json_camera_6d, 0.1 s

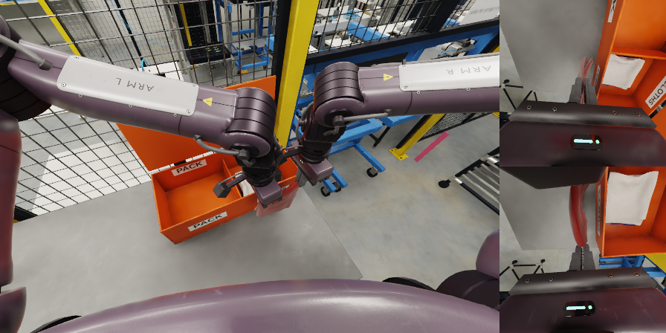R 145 42 527, 2 60 80, -43 -72 55, 2. L 36 84 497, 12 55 82, -43 -72 55, 6. Base. Head -6 53. Camera 628, 0 -60 -80
{"right": {"position": [0.145, 0.042, 0.527], "rotation": [-0.904, 0.351, -0.245, -0.428, -0.721, 0.545], "gripper": 0.002}, "left": {"position": [0.036, 0.084, 0.497], "rotation": [-0.895, 0.421, -0.149, -0.429, -0.718, 0.548], "gripper": 0.006}, "base": [0.000, 0.000, 0.000], "head": [-0.099, 0.919]}

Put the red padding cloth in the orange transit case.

{"right": {"position": [0.135, 0.027, 0.539], "rotation": [-0.906, 0.347, -0.242, -0.422, -0.723, 0.546], "gripper": 0.000}, "left": {"position": [0.028, 0.068, 0.509], "rotation": [-0.898, 0.416, -0.142, -0.421, -0.719, 0.553], "gripper": 0.007}, "base": [0.000, 0.000, 0.000], "head": [-0.098, 0.919]}
